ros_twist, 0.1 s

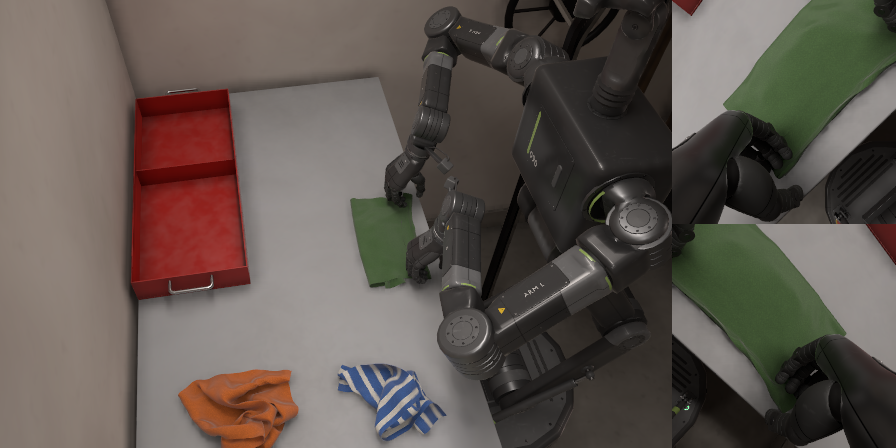R 246 -223 23, -34 -5 -94, 93 15 -34, 27, tips 15 26 125, 21 70 125, 4 67 125, -13 67 121, -28 69 109. L 252 -16 23, -33 7 -94, -92 20 34, 28, tips 15 -26 125, 21 -71 125, 4 -67 126, -12 -67 122, -27 -69 109. Base. Camera 622 759 1234, -12 -61 -79, -98 18 0

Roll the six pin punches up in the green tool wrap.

right_twist: {linear: {x: -0.020, y: -0.001, z: 0.003}, angular: {x: 0.00, y: 0.11, z: 0.00}}
right_gripper: {position: 0.026}
right_thumb: {thumb_x: 0.000, thumb_y: 0.000, thumb_z: 0.000}
right_index: {index_x: 0.000, index_y: -0.016, index_z: -0.002}
right_middle: {middle_x: 0.000, middle_y: 0.000, middle_z: 0.000}
right_ring: {ring_x: 0.000, ring_y: 0.000, ring_z: 0.000}
right_little: {little_x: 0.000, little_y: 0.000, little_z: 0.000}
left_twist: {linear: {x: -0.021, y: -0.003, z: 0.002}, angular: {x: 0.02, y: 0.09, z: 0.00}}
left_gripper: {position: 0.026}
left_thumb: {thumb_x: 0.000, thumb_y: 0.000, thumb_z: 0.000}
left_index: {index_x: 0.000, index_y: 0.000, index_z: 0.000}
left_middle: {middle_x: 0.000, middle_y: 0.000, middle_z: 0.000}
left_ring: {ring_x: 0.000, ring_y: 0.000, ring_z: 0.000}
left_little: {little_x: 0.000, little_y: 0.000, little_z: 0.000}
cmd_vel: {linear: {x: 0.000, y: 0.000}, angular: {z: 0.00}}
